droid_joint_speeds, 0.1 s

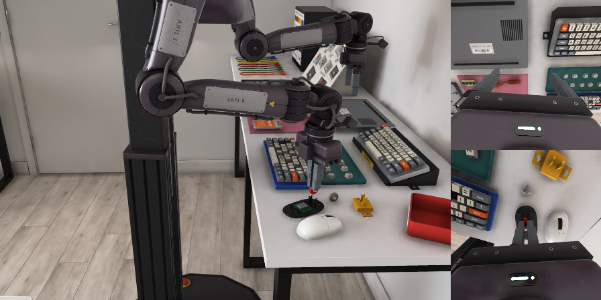R joints -21 7 -17 107 -6 -85 -10, 320 -138 885, 0 0 -100, 55 -83 0, 6. L joints 11 7 14 89 18 -102 -32, 488 373 986, 0 0 -100, 0 -100 0, 110. Torso joints 930. Base. Camera 180 -1068 1386, -7 91 -41, 100 8 0

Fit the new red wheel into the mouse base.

[0.10, -0.58, 0.90, -0.32, -1.95, -0.01, 0.81, 0.94, 0.01, 0.00, 0.00, -0.01, 0.00, 0.00, 0.00, 0.00, -0.001, 0.000, 0.000, 0.00]
